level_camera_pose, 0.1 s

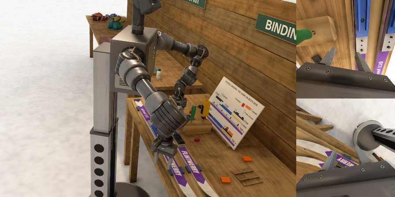R 138 883 1101, 0 100 0, -88 0 47, 58. L 257 915 1663, -1 100 0, -100 -1 8, 62. Base. Camera 1836, 3 44 90, 100 -8 0
R535721525500600500412500547058 L564729666499600500400499508062 B500500500

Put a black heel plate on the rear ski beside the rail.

R534721525 L572729680499600500406499535062
